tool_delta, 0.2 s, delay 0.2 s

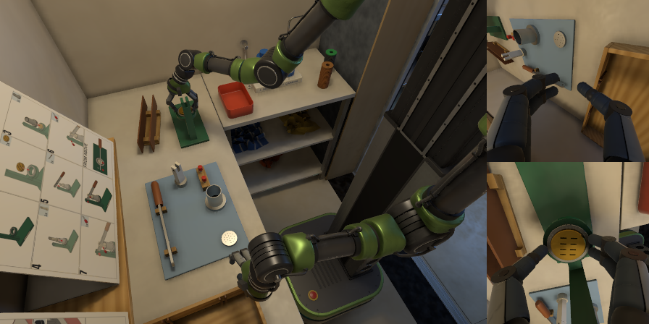R -272 867 956, 2 100 0, 98 -2 18, 61, tips 0 -40 145, 12 39 146, -12 39 147. L -29 795 248, -37 80 46, 22 56 -80, 28, tips 0 23 145, 12 -22 147, -12 -22 147. Base. Camera 993, -2 80 60, 100 2 0

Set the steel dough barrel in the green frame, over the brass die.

R500500483500500500509t500495501i500505500m500504500 L500500500500500500501t500500500i500500500m500500500 B500500500
